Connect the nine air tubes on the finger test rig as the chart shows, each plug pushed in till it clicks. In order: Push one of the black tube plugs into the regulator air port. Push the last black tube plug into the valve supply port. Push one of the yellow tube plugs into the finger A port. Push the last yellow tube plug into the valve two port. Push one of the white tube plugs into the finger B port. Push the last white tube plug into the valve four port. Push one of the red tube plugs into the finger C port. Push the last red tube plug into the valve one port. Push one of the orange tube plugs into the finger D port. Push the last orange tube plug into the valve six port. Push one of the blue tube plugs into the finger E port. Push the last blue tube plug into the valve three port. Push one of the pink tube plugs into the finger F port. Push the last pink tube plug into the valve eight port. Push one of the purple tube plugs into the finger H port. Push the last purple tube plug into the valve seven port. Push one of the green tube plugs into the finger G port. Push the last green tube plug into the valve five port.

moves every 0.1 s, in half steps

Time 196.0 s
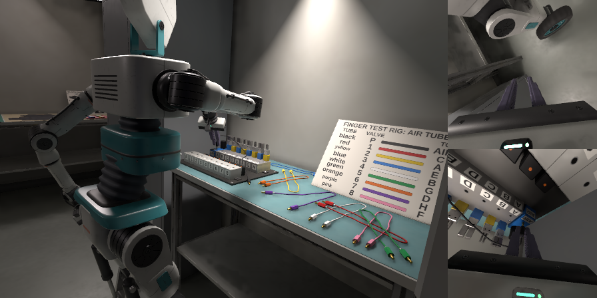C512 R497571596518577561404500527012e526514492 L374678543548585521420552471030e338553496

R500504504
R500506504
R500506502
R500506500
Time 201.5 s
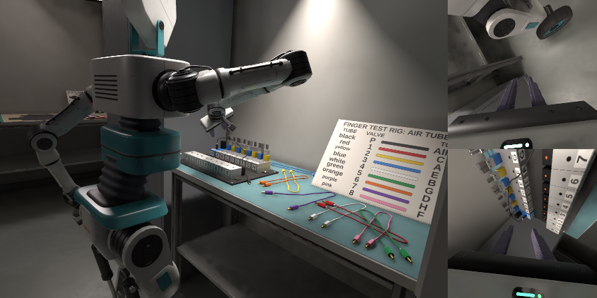C512 R499547549502551586420552470050e552482448 L374678543548585521420552471030e338553496

R527522455463496510500
R520516467471498507500e477430472
R510504485e483462492
hold
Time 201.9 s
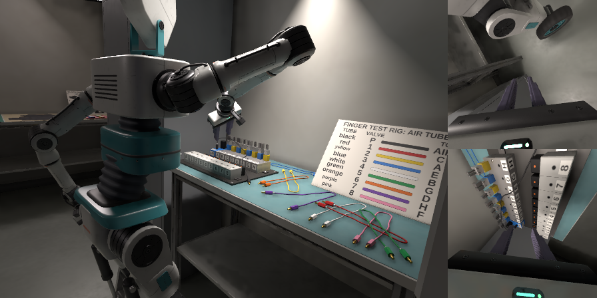C512 R503550542497566575418541460050e548470440 L374678543548585521420552471030e338553496

R500502500
hold
R507506491490500501500
R519514474476502503500e477456493
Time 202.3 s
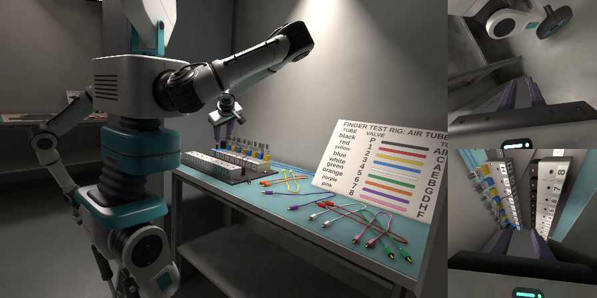C512 R504551541496569572418539458050e547468440 L374678543548585521420552471030e338553496

R528516465466504504500e477456491
R530516462464506502500e485472496
R528516463464510502500e496494502
R526516461464510502500e499500508
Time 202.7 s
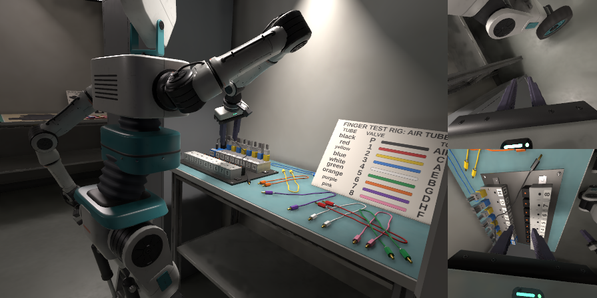C512 R511555532498587550415525454050e544462439 L374678543548585521420552471030e338553496

R526516461464510502500e496496515
R526514463464512500500
R526512465464514498500
R526512467466516498500
